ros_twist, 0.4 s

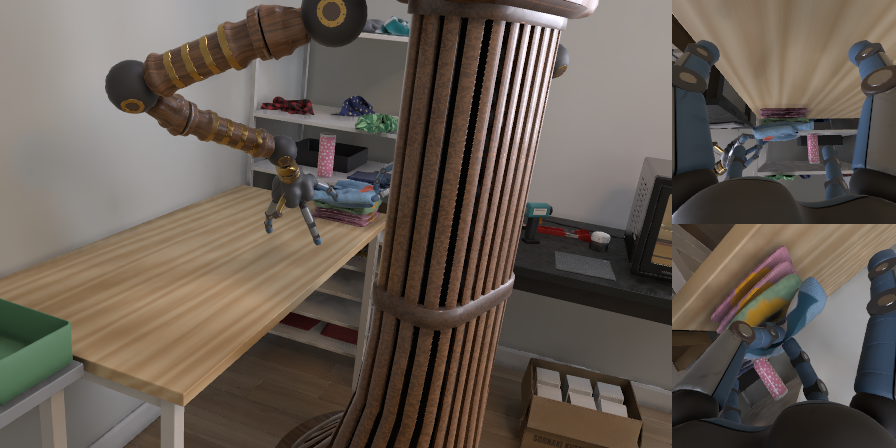R 471 -493 903, 71 42 -57, 49 29 82, 2, tips 0 -11 177, 127 0 172, 0 10 176, -128 0 171. L 436 -83 899, 24 -60 -77, 47 76 -44, 195, tips 0 110 179, 110 0 179, 0 -110 179, -110 0 179. Base. Camera -718 1112 1427, 62 -72 -32, -74 -67 9

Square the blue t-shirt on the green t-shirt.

right_twist: {linear: {x: 0.009, y: 0.004, z: 0.004}, angular: {x: -0.04, y: 0.05, z: 0.00}}
right_gripper: {position: 0.028}
right_thumb: {thumb_x: 0.000, thumb_y: -0.024, thumb_z: 0.005}
right_index: {index_x: 0.018, index_y: 0.000, index_z: -0.014}
right_middle: {middle_x: 0.000, middle_y: 0.028, middle_z: 0.009}
right_ring: {ring_x: -0.016, ring_y: 0.000, ring_z: -0.010}
left_twist: {linear: {x: 0.000, y: 0.000, z: 0.000}, angular: {x: 0.00, y: 0.00, z: 0.00}}
left_gripper: {position: 0.195}
left_thumb: {thumb_x: 0.000, thumb_y: 0.000, thumb_z: 0.000}
left_index: {index_x: 0.000, index_y: 0.000, index_z: 0.000}
left_middle: {middle_x: 0.000, middle_y: 0.000, middle_z: 0.000}
left_ring: {ring_x: 0.000, ring_y: 0.000, ring_z: 0.000}
cmd_vel: {linear: {x: 0.000, y: 0.000}, angular: {z: 0.000}}
